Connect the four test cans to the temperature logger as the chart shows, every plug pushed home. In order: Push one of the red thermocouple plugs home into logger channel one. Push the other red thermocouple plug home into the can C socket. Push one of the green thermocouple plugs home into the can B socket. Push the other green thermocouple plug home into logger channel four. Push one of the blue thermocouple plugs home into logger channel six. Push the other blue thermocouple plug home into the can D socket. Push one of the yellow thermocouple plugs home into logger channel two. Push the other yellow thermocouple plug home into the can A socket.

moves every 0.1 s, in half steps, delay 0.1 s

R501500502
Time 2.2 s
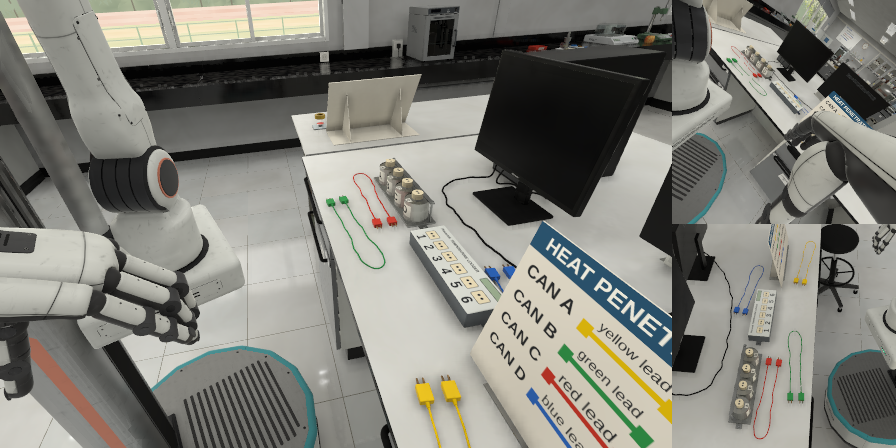C534 R434580311499600500584501555136t521485675i530648677m506649678r482650673l460647646e407479386

Ri499500500m500497500
Ri497500500m500473498r500485502l500497502
R501498502i494500500m501438479r501441491l502469509
Ri493500499m502424446r502417458l509424494
Rm503446440r503431425l510414454
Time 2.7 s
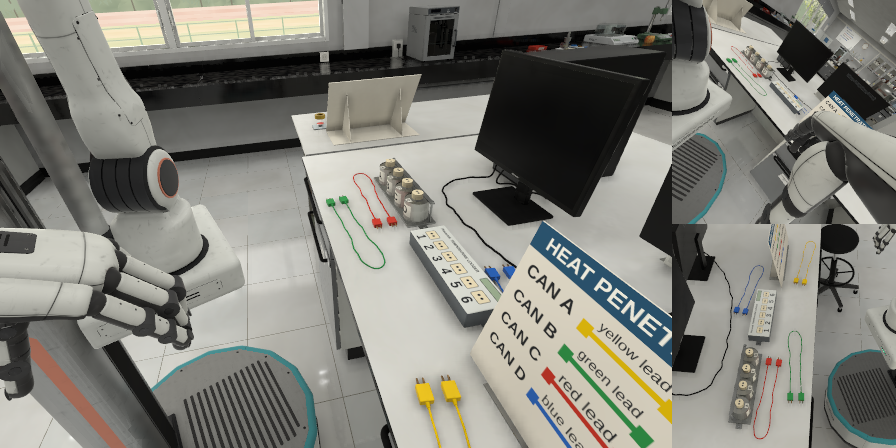C534 R434580311499600500584501555126t521485675i527648677m506616673r482625674l461638650e407479386

Rm502478458r502469435l506446436
Rl501487452
Rm500498491r501500492l499502479
Ri500501500m500500493r501500497l501502491
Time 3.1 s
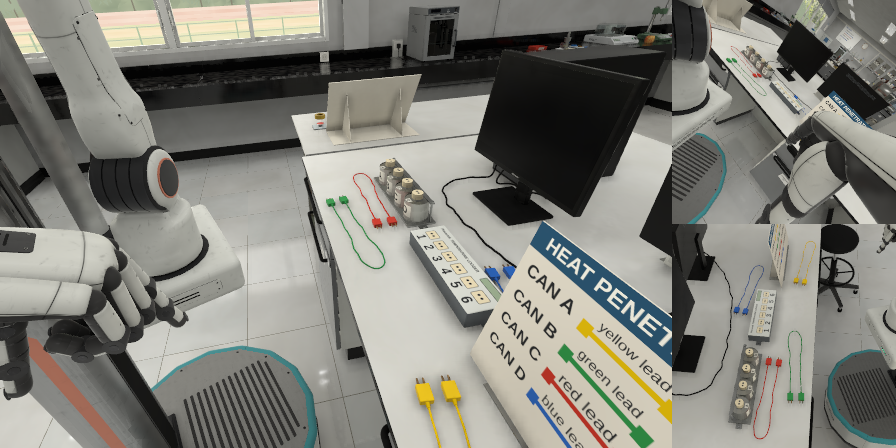C534 R434580311500600500584501555097t521484675i522643678m509562612r485557597l469554593e407479386

R513504505498498505500t500506501i500496500m500500495
R532512508496494511500t500511501i500490500l501500498
R556522513493490518500t500513501i500488500
R573530518489486524500t500513500i500489499
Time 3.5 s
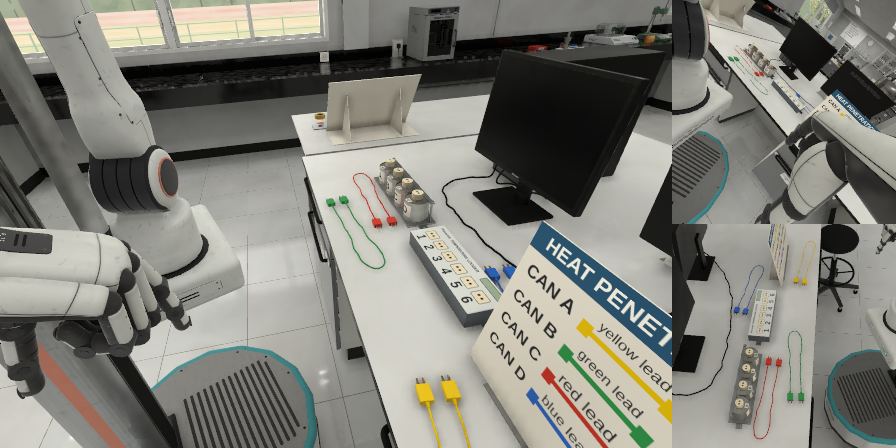C534 R439582312494600498582507557084t522493676i522635678m509562606r486557594l470555585e408479386

R587536525483484527500t499512500i499488500
R592540530478484525500t499512500i499488500
R596542535473486523500t500513500i500487500
R594544535470486517500t500512500i500488500
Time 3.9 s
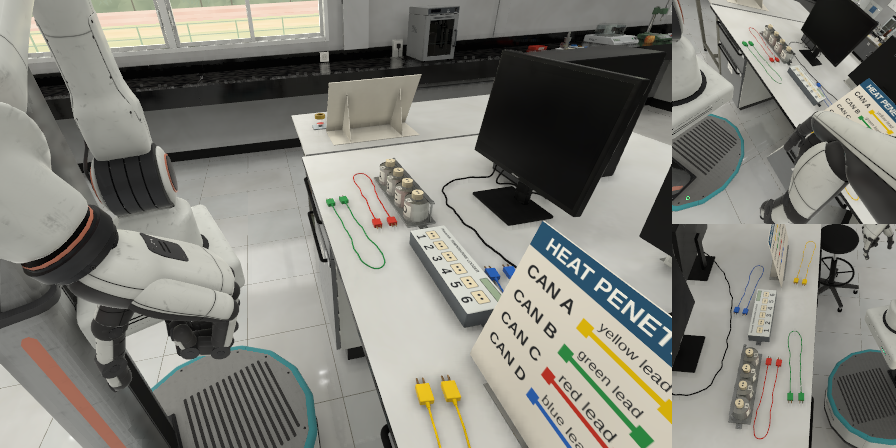C534 R454589315475596486573528563064t521507677i521622678m509562606r486557594l470555585e410479386

R595546537467486510500t500511500i500488500
R595548542463486505500t500510500i500488500
R594548546462484499500t500510500i500488500
R593550549462482493500t500510500i500495500
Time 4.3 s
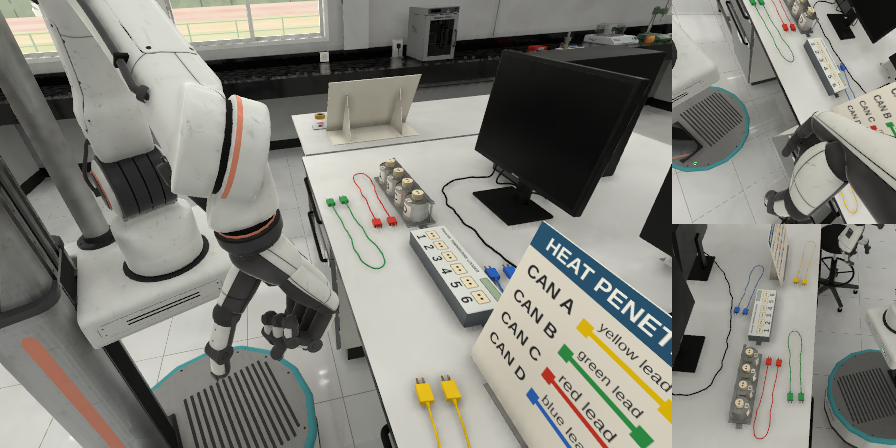C534 R478600322465584458560555558039t521523677i521604678m509562605r486557594l470555585e416480386

R591554554461478486500t501510500i500496500
R588554557464474478500t500502499i500495499
R580550559473472473500t501512498i502483497m500500497r500501497l501501497
R572548560480470469500t500503500i500499500m500500501r499500500l501500500
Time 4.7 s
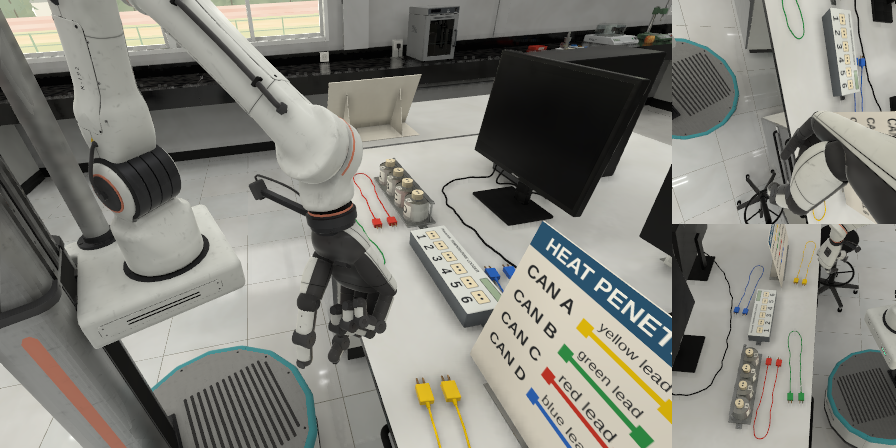C534 R499611332479570432557565550026t521532676i522597678m509562605r486557594l470555585e422480387

R561542559489468470500t500508499i500495499m500500499r500500499l500500499
R545534552498470475500t499497501i498508501m500500502r500500502l500500502
R534526544502474480500t500497501i499505501l500500501
R531526541505476481500
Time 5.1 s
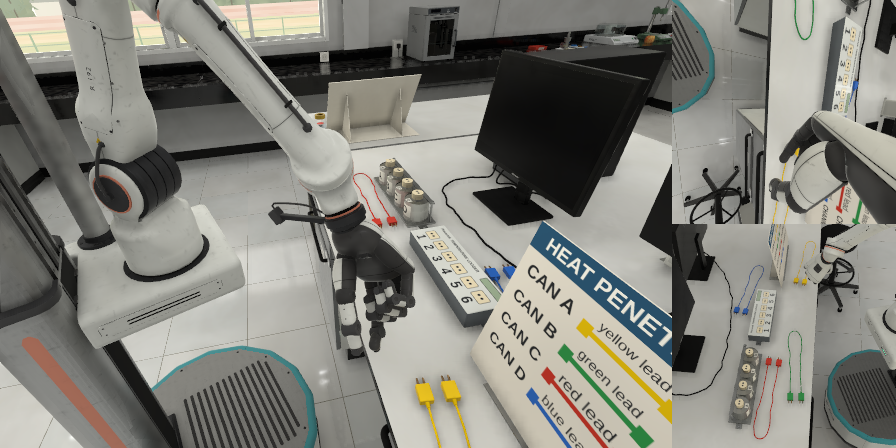C534 R513619343507566425557559557019t521537676i522594677m509562605r486557593l470556584e425481388

R526524539506478484500
R514518533509482490500
R507512521507486495500
R502508510505492496500
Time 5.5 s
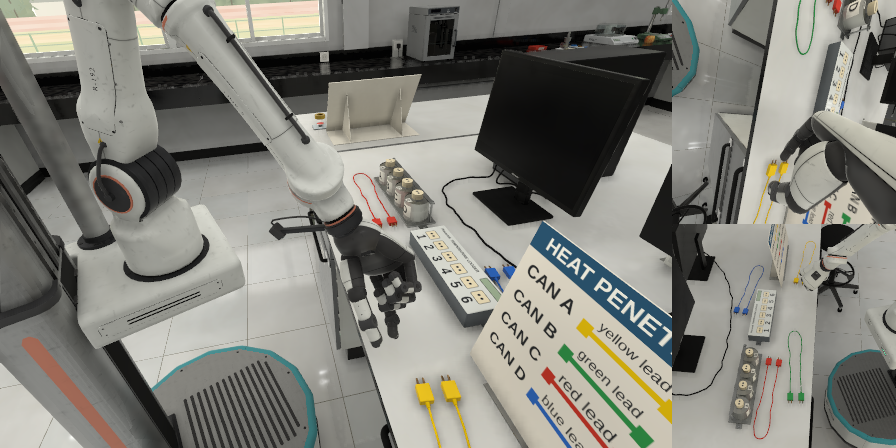C534 R519623351523567429554552567024t521535677i522598678m509562606r486557594l470556585e426481388

R499504503504498498500
hold
hold
R508506514502494495500
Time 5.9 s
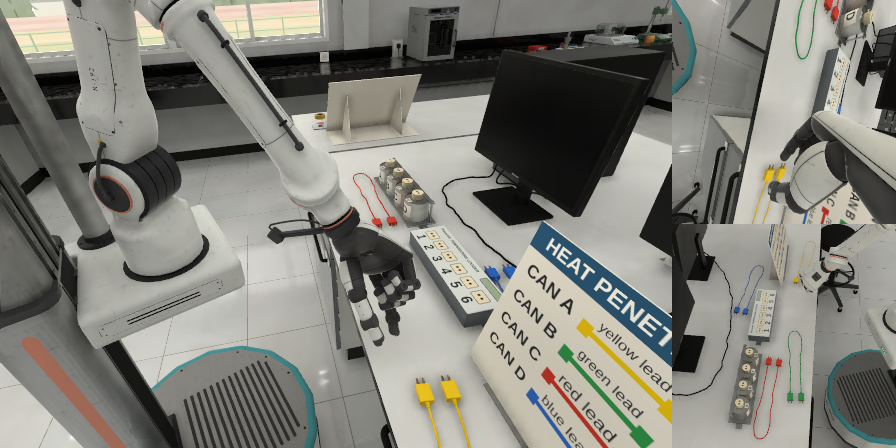C534 R519624352525567430553551568024t521535677i522598678m509562606r486557594l470556585e426481388

R518510527505488491500
R521510528507486491500
R520508526509486492500
R516510526513488494500
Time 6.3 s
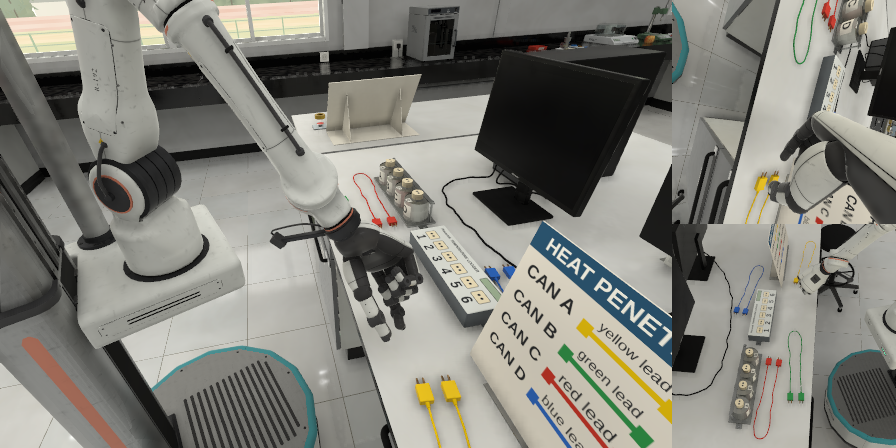C534 R524625357534568435550545574024t521535677i522598678m509562606r486557594l470556585e429482387

R516510526511488495500
R518508527511486495500
R523508533518482496500
R525510542523476499500
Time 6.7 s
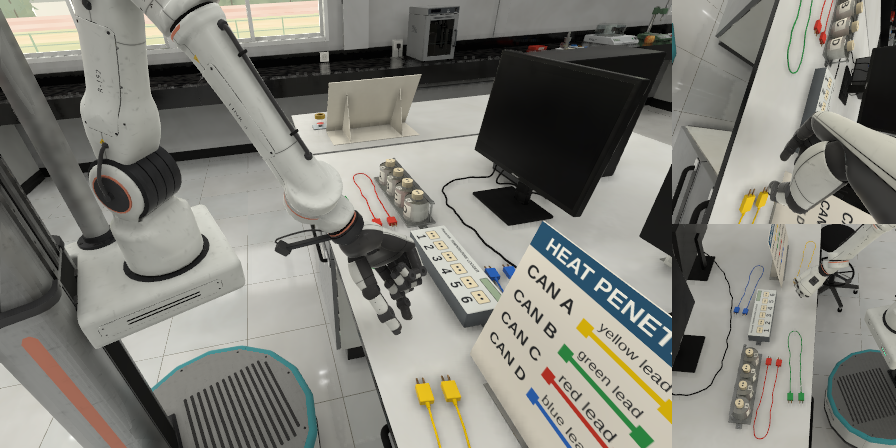C534 R528628364543572446543536582024t521535677i522598678m509562606r486557594l470556585e433483386

R526512550525472502500
R527510556526468508500
R525508561526462515500
R519506573525454522500
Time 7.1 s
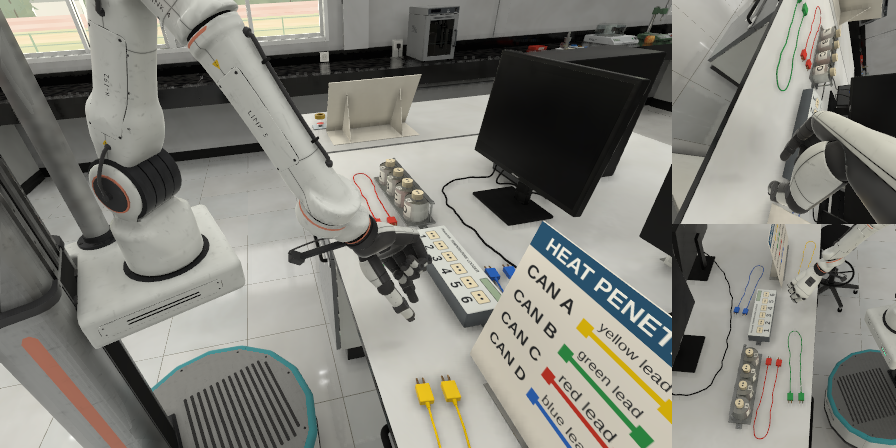C534 R535630377549582470522521595024t521535677i522598678m509562606r486557594l470556585e442487382

R513504579519448529500
R504502583510446533500
R496498587504446533500
R492494591498446536500
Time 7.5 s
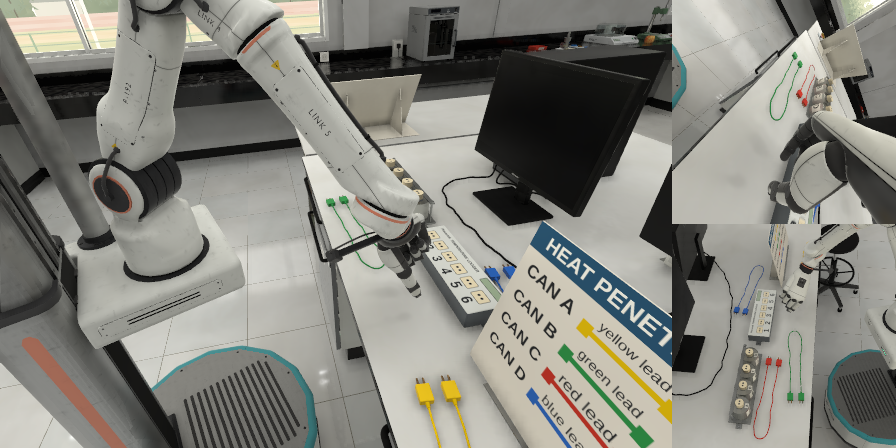C534 R536632396536593496480511597024t521535677i522598678m509562606r486557594l470556585e455493383

R489492594494446535500
R488492593491450534500
R487490595488450533500
R487490595487450530500
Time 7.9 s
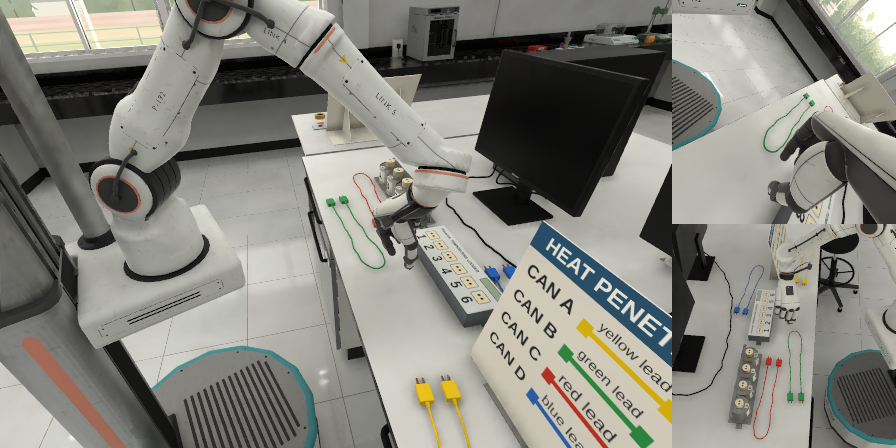C534 R532631416510599500442506581024t521535677i522598678m509562606r486557594l470556585e468503394

R488492597486452528500
R489494599483452525500
R488496597481452521500
R487496595479452518500
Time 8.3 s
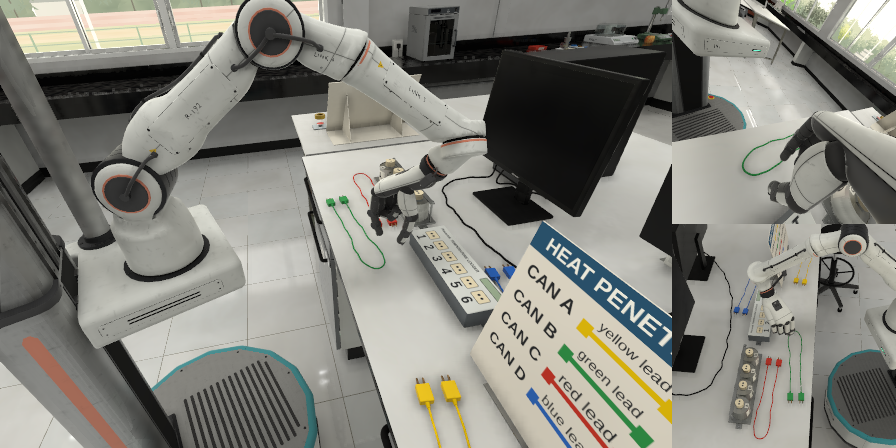C534 R529629433494599490418501557024t521535677i522598678m509562606r486557594l470556585e476514407

R485498596478450514500
R484502594477448508500
R486506589479450503500
R485508581480454500500
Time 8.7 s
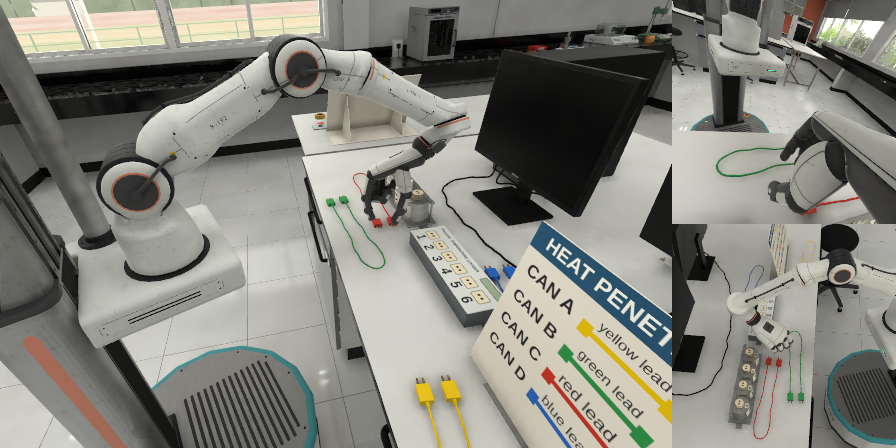C534 R527628454492594468402498518024t521535677i522598678m509562606r486557594l470556585e479534433

R487512569484460498500
R489518555488466497500
R492524541490472498500
R493522525495482498500
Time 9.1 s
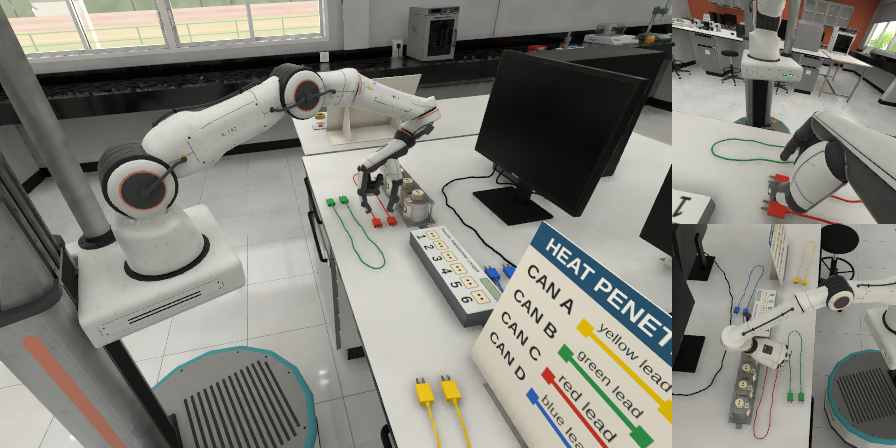C534 R526632467504590456401499489024t521535677i522598678m509562606r486557594l470556585e476548446

R496518511
R499510503501498497500
R500504500
hold
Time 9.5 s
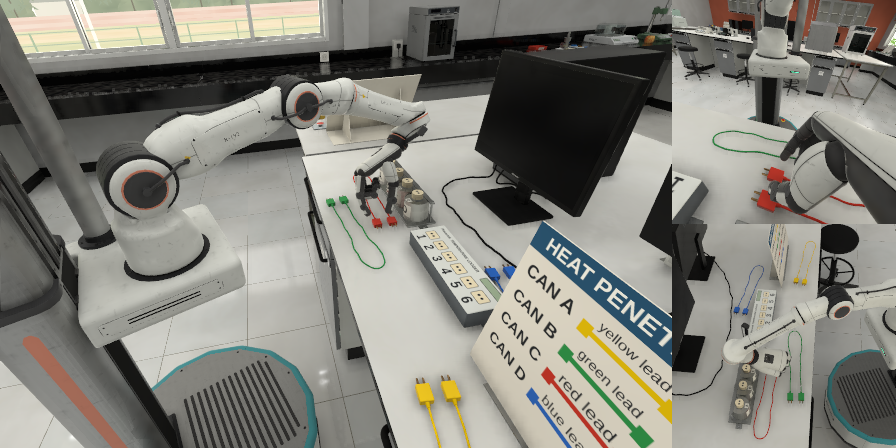C534 R526635470508589455401500484024t521535677i522598678m509562606r486557594l470556585e475550447

hold
hold
hold
R498498496
hold
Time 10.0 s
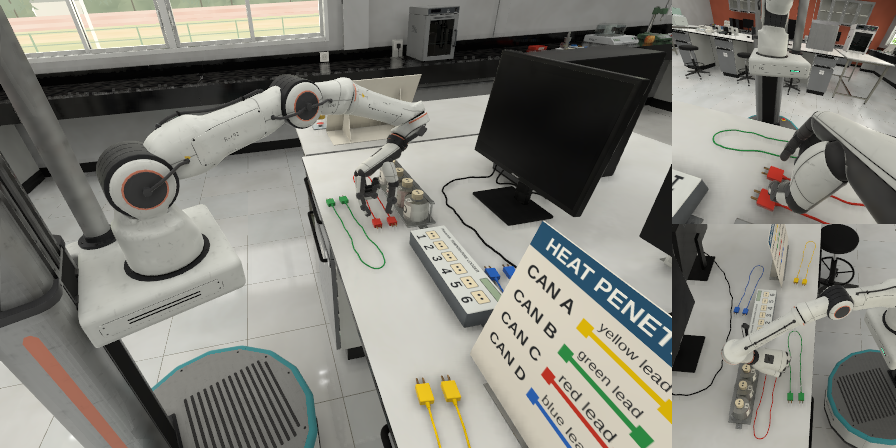C534 R526635470508589455401500484024t521535677i522598678m509562606r486557594l470556585e475550447

R498496496
hold
hold
hold
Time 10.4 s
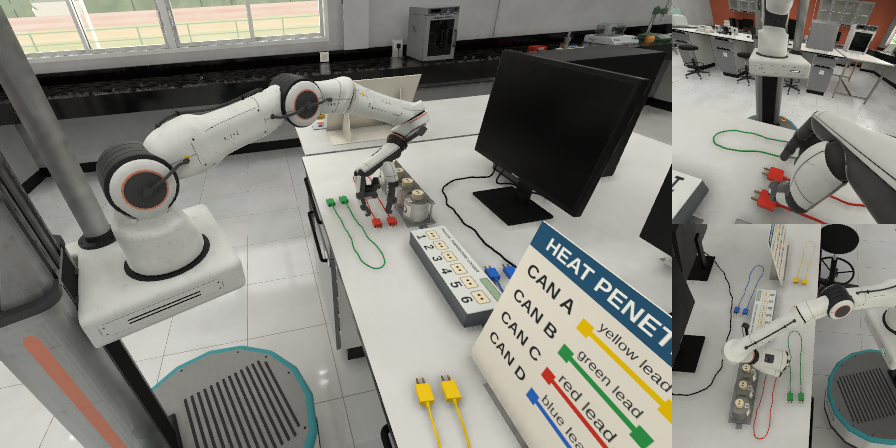C534 R526635470508589455401500484024t521535677i522598678m509562606r486557594l470556585e475549447

R491512493501498502500t500502500i500499500
R484524489t500509499i500493499m500500498r500500499l501500499
R488526492500498500500t500503500i500498500m500501500r499500500l501500500
R495520498t500506499i500495499m500500499r500500499
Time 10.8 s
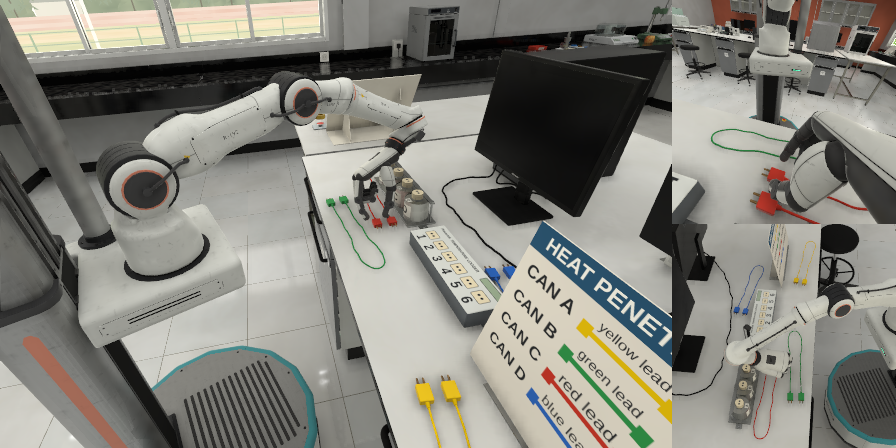C534 R524639469508589455402500482016t522540676i522594678m509562604r486557593l470556584e475548447

R497516499t501513497i502487497m500500497r500501496l500501497
R499514498t500502500i500498500m500500501r500501500l500500499
R501512497t500495501i499504501r500500501l500500501
R499514498t499491502i498507502
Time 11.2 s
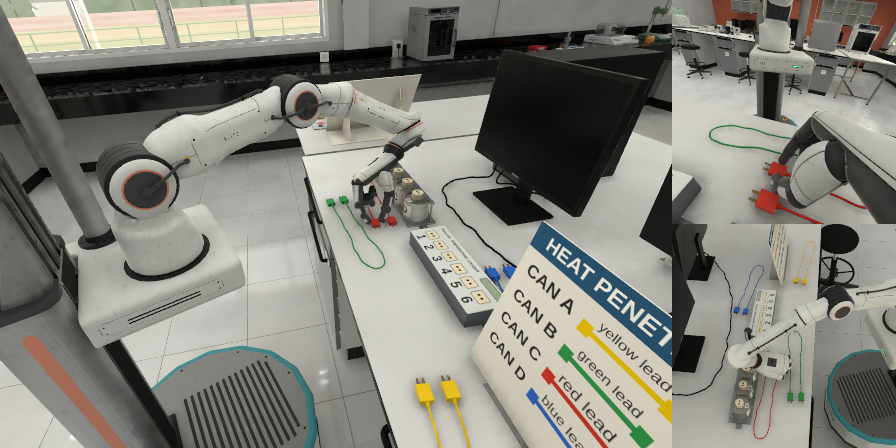C534 R524642469508589455402500482010t523545675i522591677m509562605r486558593l470556584e475550448

R498516496t498491502
R498520496t497491502i498504501
Ri498505501
Rt497490502
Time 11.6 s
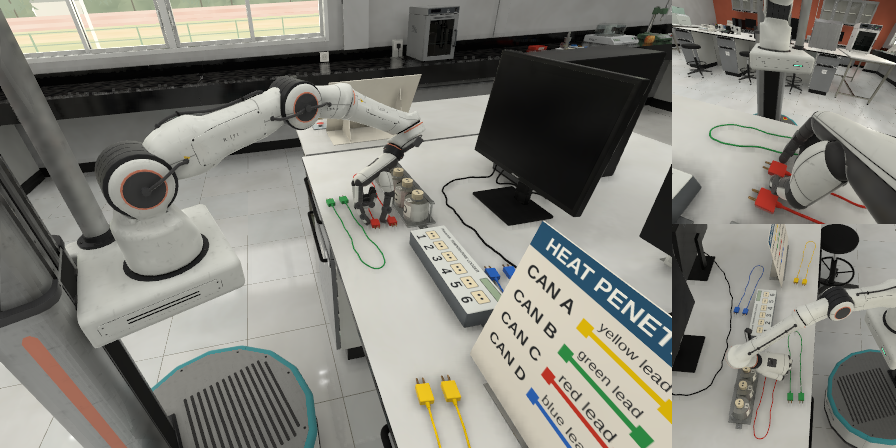C534 R524642469509589455402500482012t523543676i522591677m509562606r486557593l470556585e475551448

Rt496489502i498506501
Rt496488502
Rt495487502i497507501
R498516496t495486502
R498514496t496495501i498503501
Rt498501501i500499501
Rt498503501i500498501
R498514496t498504500i500497500
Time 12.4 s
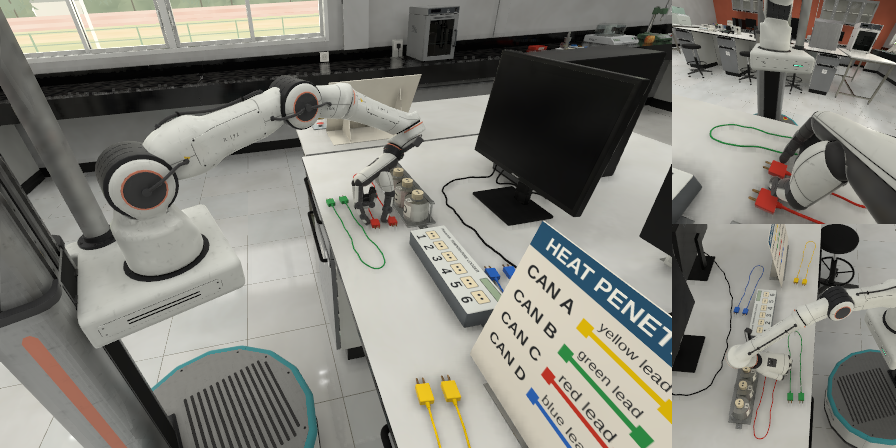C534 R524642469509589455402500482014t523542676i522592678m509562606r486557593l470556585e475551448

Rt498506500i500495500
Rt498506500i500494500
Rt498506500
Rt497507499i500492499
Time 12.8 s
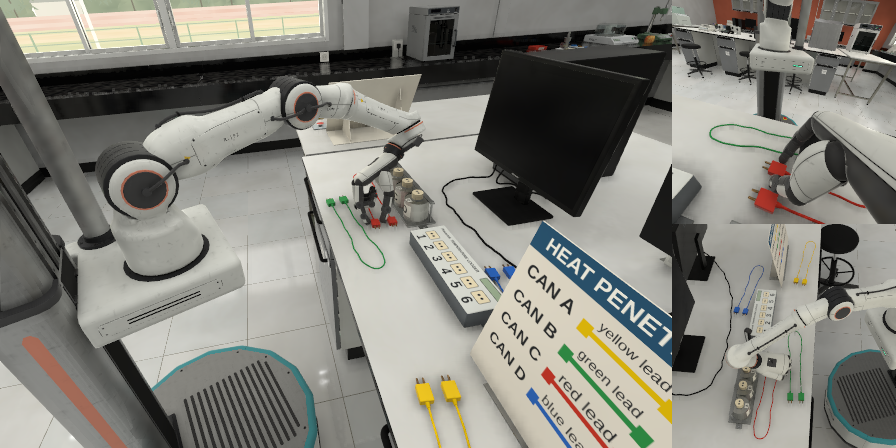C534 R524642469508589455402500482010t524545678i522590679m509562606r486557593l470556585e475551448

Rt498504499i500495499
Rt498510497i501489497m500500498r500500499l500500499
Rt499516495i502483495m500499495r500500496l501500496
Rt499520493i503479493
Rm500500495r500500496l501501496
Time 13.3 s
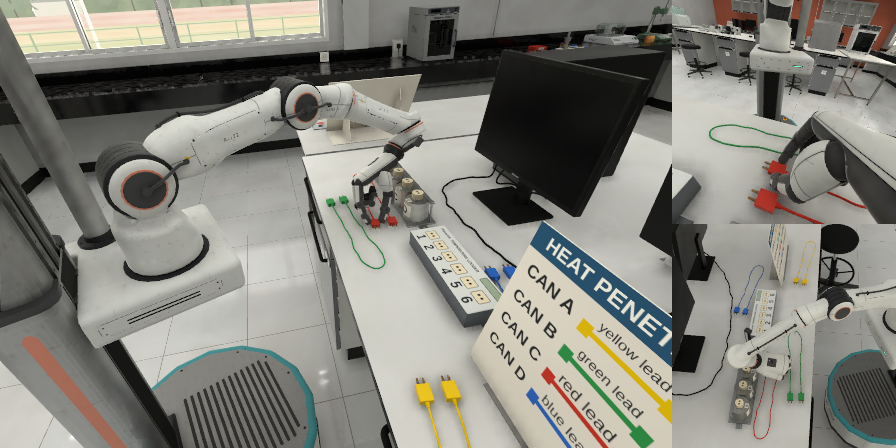C534 R524642469508589455402500482006t524548677i522589679m509561602r486557590l470556581e475551448

R500510496t499519494m500500495r500500496l501501496
R500504496r500500496
R500500496m500500496r500501496l500501497
R498494496500500500500m500500496r500501496l500501497
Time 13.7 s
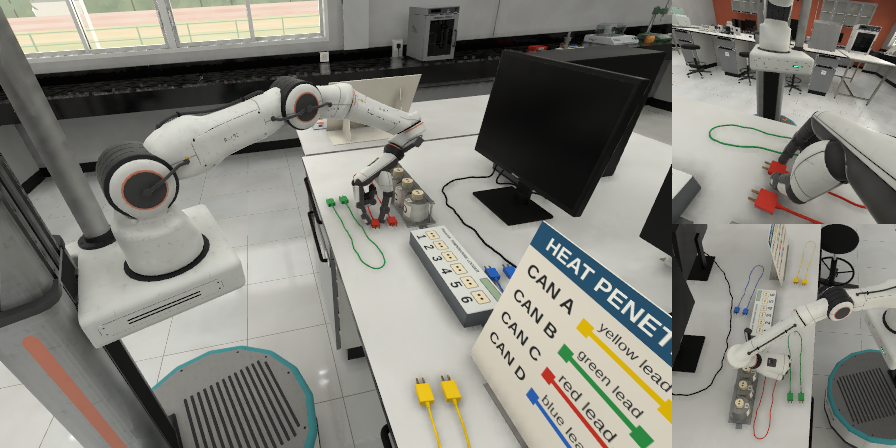C534 R524642469508589455402500482006t523548677i522588678m509562596r486557585l470557577e475551448

R498484496
R499474498t501516495i502483495m500500496r499501496l500501497
R499468498t501511497i501488497m500501496l500501497
R498468496t502509498i501490498r499502498
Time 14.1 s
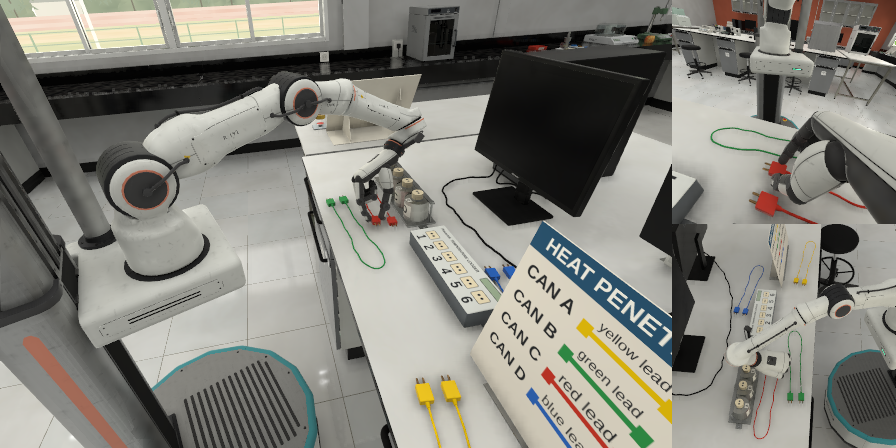C534 R524637469508589455402500482006t522548677i522588679m509562591r486558581l469559573e475547447

R498476496m500502498r500502499l500501499
R499484498i501490497r500502499
Rt501511497r500502499
hold
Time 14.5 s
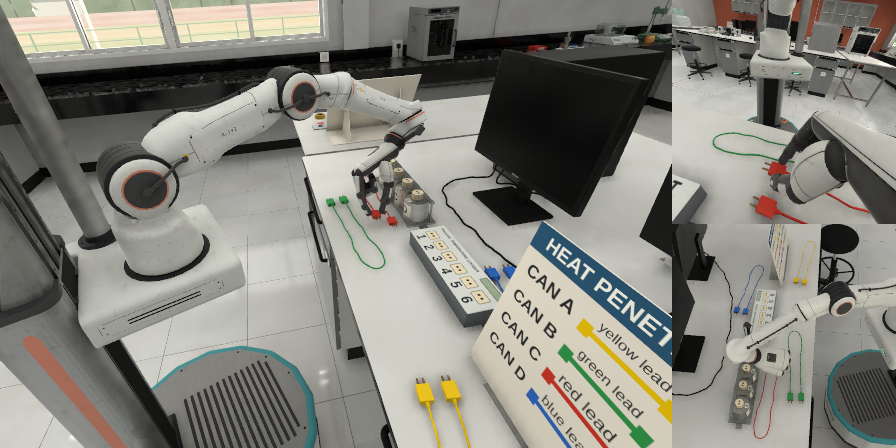C534 R524634469508589455402500482008t523547677i522588679m510564589r486561580l469560572e474545447

R497500497
hold
hold
R500484496503504501500
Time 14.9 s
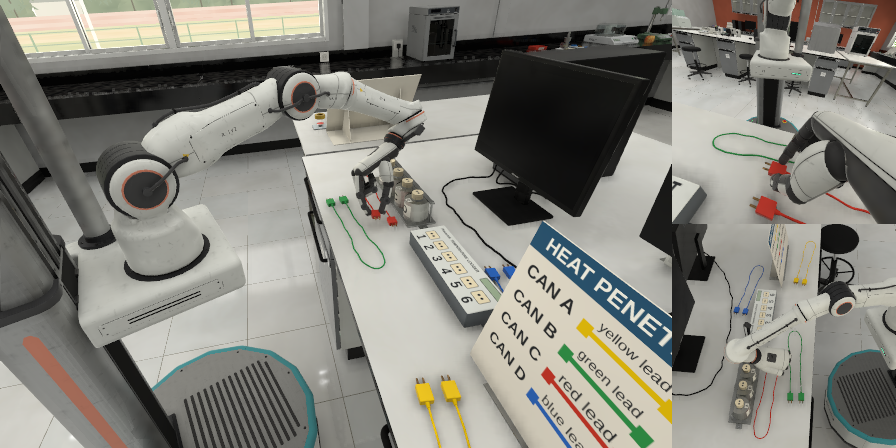C534 R524634469508589455402499482008t523547677i522588679m510564589r486561579l469560572e474545447

R503468492507508501500
R512458484517516499500
R518456477528526499500t501510497i501491498
R523460468536532497500t501512497i501490497
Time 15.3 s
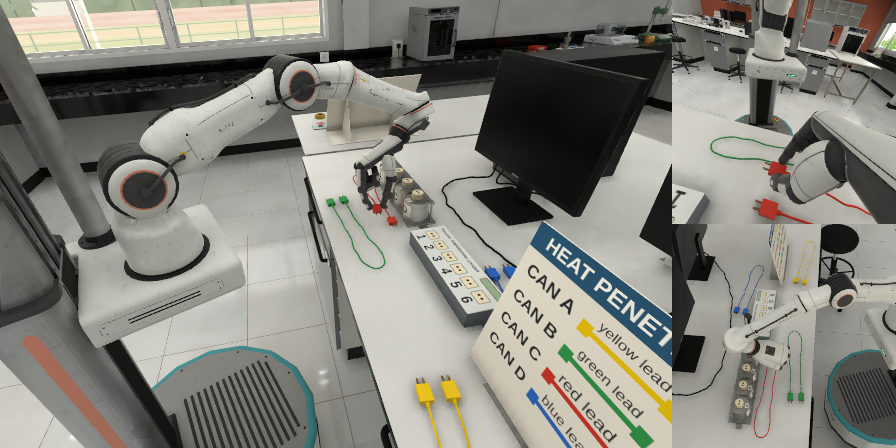C534 R526626467503594466400502494008t523547677i522588679m510564589r486561579l469560572e475535440

R525468463541536495500t502513497i502488497
R528472459544536492500t501514496i502486496
R530474459543532488500t501515496i502485496
R532476458541532484500t501516495i502484495
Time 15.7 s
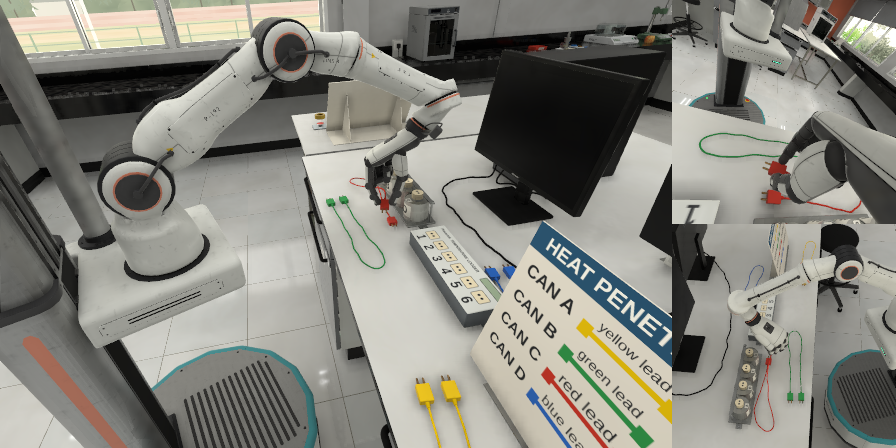C534 R532621460505600495403506521007t523548677i522588679m510564589r486561579l469560572e474517423

R534476457542532482500t502516495
R536478454544532481500
R536480454547534482500
R534482457547534484500
